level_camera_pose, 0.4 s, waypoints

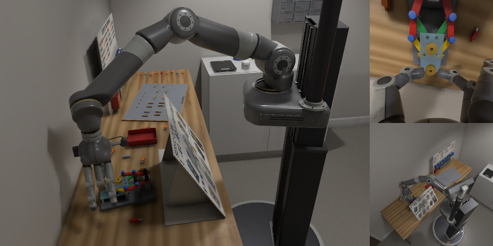R -299 671 791, 1 100 -3, 27 -3 -96, 27, tips 0 -27 158, 30 121 160, 0 24 161, -30 121 160. Base. Camera 1611, -2 50 87, 100 4 0
R425668448501600497527497404027t500500500i500500500m500500500r500500500 B500500500

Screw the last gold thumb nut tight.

R426668448503600498583497444014t500506500i500504496m500493500r500503496
